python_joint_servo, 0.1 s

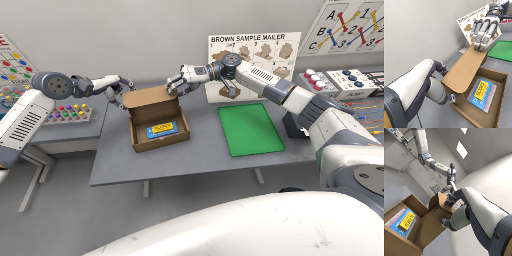R joints 52 45 -57 81 144 -58 -98, 574 -110 192, 19 69 -70, -14 72 68, 38, tips 14 20 124, 23 71 125, 6 74 125, -10 41 60, -22 40 55. L joints 54 36 -51 92 79 -55 5, 607 61 180, -8 -41 -91, -76 61 -21, 54, tips 13 -11 124, 23 -80 125, 7 -80 125, -10 -41 61, -21 -40 56. Torso joints 712. Base. Head -19 55. Camera 119 -24 613, 55 -18 -82, -32 -95 0
right.servo_j([0.914, 0.793, -0.991, 1.420, 2.511, -1.014, -1.712])
right.gripper.move(0.038)
right.move_thumb(0.014, 0.020, 0.124)
right.move_index(0.023, 0.071, 0.125)
right.move_middle(0.006, 0.074, 0.125)
right.move_ring(-0.010, 0.041, 0.060)
right.move_little(-0.022, 0.040, 0.055)
left.servo_j([0.947, 0.623, -0.889, 1.600, 1.375, -0.955, 0.091])
left.gripper.move(0.054)
left.move_thumb(0.013, -0.011, 0.124)
left.move_index(0.023, -0.080, 0.125)
left.move_middle(0.007, -0.080, 0.125)
left.move_ring(-0.010, -0.041, 0.061)
left.move_little(-0.021, -0.040, 0.056)
torso.move(0.712)
base.move(0.000, 0.000, 0.000)
head.move(-0.323, 0.957)

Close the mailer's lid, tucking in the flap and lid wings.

right.servo_j([0.911, 0.788, -0.989, 1.416, 2.513, -1.020, -1.720])
right.gripper.move(0.022)
right.move_thumb(0.015, 0.027, 0.123)
right.move_middle(0.006, 0.072, 0.125)
right.move_ring(-0.010, 0.042, 0.060)
right.move_little(-0.021, 0.041, 0.054)
left.servo_j([0.952, 0.620, -0.892, 1.597, 1.373, -0.960, 0.094])
left.gripper.move(0.044)
left.move_thumb(0.015, -0.018, 0.124)
left.move_index(0.023, -0.077, 0.125)
left.move_middle(0.007, -0.076, 0.125)
left.move_ring(-0.010, -0.041, 0.062)
